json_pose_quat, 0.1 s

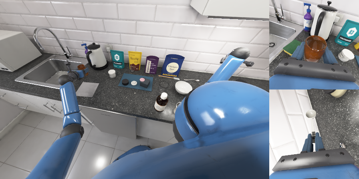R 285 -934 191, 23 -69 -69, -46 55 -70, 13. L 841 48 135, 83 -44 -34, -47 -89 0, 60. Base. Head -29 50. Camera 98 -37 604, 56 -31 -77, -48 -88 0
{"right": {"position": [0.285, -0.934, 0.191], "rotation": [0.012, -0.265, 0.881, -0.393], "gripper": 0.013}, "left": {"position": [0.841, 0.048, 0.135], "rotation": [0.138, 0.795, -0.196, 0.558], "gripper": 0.060}, "base": [0.000, 0.000, 0.000], "head": [-0.500, 0.872]}

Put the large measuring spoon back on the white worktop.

{"right": {"position": [0.289, -0.933, 0.142], "rotation": [-0.127, -0.314, 0.877, -0.340], "gripper": 0.000}, "left": {"gripper": 0.050}}
